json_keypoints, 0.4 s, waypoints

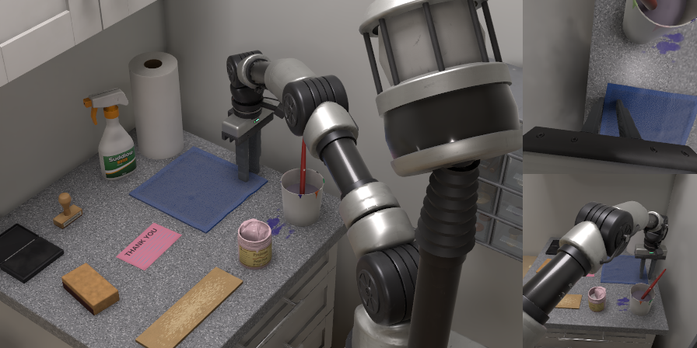R 593 -361 925, 0 0 -100, 1 100 0, 29. Camera -378 891 2149, 47 -63 -61, -81 -59 -1
{"arm": {"points": [592.6, -361.5, 1045.1, 592.6, -385.8, 925.0, 592.9, -336.6, 925.1]}}

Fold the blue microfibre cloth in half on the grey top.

{"arm": {"points": [592.3, -355.5, 1039.3, 592.5, -372.2, 919.3, 592.7, -339.0, 919.3]}}
